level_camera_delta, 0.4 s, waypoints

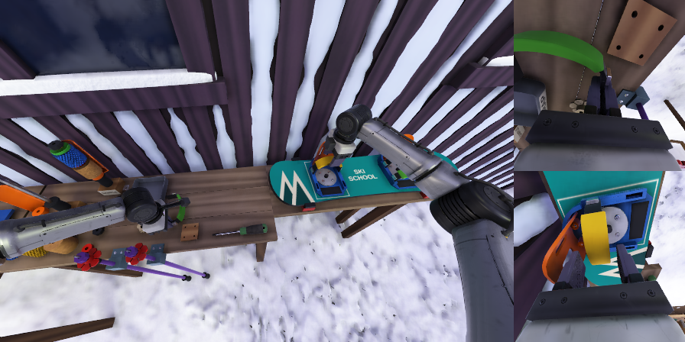R 286 508 420, -1 100 0, 13 0 -99, 52. L -324 620 200, 1 100 0, 26 0 -96, 4. Base. Head -6 55. Camera 661, 0 82 57, 100 0 0

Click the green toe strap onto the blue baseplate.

R447447477505456522500 L523415504503504482496 B500500500
